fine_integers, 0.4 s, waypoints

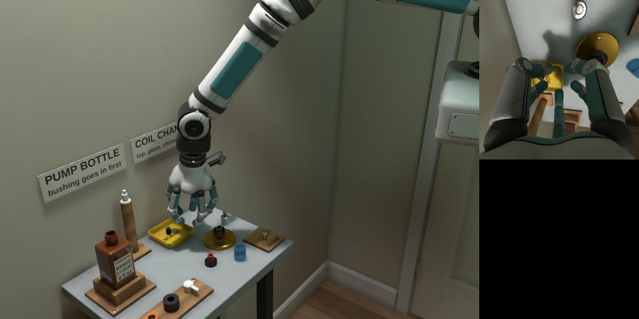R 674 235 69, 14 -3 -99, -33 94 -8, 43, tips 0 -29 147, 28 -9 147, 17 24 146, -17 24 147, -28 -9 147. Camera 169 1004 641, 39 -82 -43, -91 -42 -3
67376,23493,6888,-5171,29619,-858,4261,0,-2930,14667,2760,-885,14690,1736,2362,14633,-1726,2369,14669,-2767,-907,14675

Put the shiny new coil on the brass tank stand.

57228,20517,6860,1609,30664,-213,4363,0,-2954,14667,2823,-894,14691,1770,2389,14639,-1745,2427,14675,-2825,-913,14678
